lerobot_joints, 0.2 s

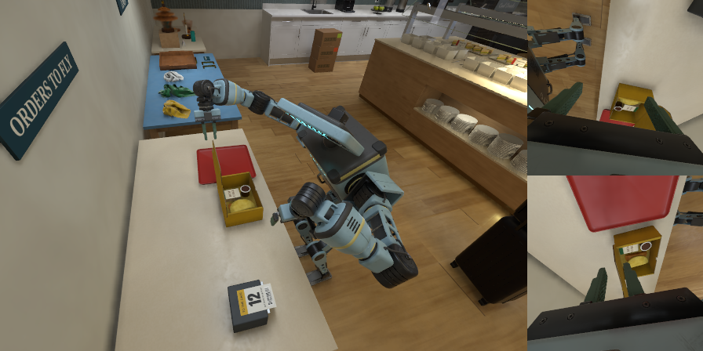R joints 148 27 -90 46 -59 103 -60, 633 -218 259, 1 41 -91, -100 2 0, 30. L joints 144 64 -78 105 -54 100 -39, 440 281 220, -1 -40 -92, 100 -2 -1, 110. Torso joints 319. Base. Camera 712 734 893, -25 -69 -68, -95 30 5
{"right_j1.pos": 147.6, "right_j2.pos": 27.1, "right_j3.pos": -89.7, "right_j4.pos": 46.5, "right_j5.pos": -58.7, "right_j6.pos": 102.7, "right_j7.pos": -60.4, "right_grip.pos": 27, "left_j1.pos": 144.4, "left_j2.pos": 63.9, "left_j3.pos": -78.1, "left_j4.pos": 104.7, "left_j5.pos": -54.5, "left_j6.pos": 99.9, "left_j7.pos": -39.1, "left_grip.pos": 100, "t1.pos": 319.2, "forward.pos": 0.0, "left.pos": 0.0, "turn_left.pos": 0.0}

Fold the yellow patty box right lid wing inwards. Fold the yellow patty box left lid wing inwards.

{"right_j1.pos": 147.6, "right_j2.pos": 27.1, "right_j3.pos": -89.7, "right_j4.pos": 46.3, "right_j5.pos": -58.7, "right_j6.pos": 102.7, "right_j7.pos": -60.5, "right_grip.pos": 27, "left_j1.pos": 144.2, "left_j2.pos": 60.7, "left_j3.pos": -78.0, "left_j4.pos": 101.0, "left_j5.pos": -55.3, "left_j6.pos": 100.2, "left_j7.pos": -39.6, "left_grip.pos": 100, "t1.pos": 319.2, "forward.pos": 0.1, "left.pos": 0.2, "turn_left.pos": 0.0}
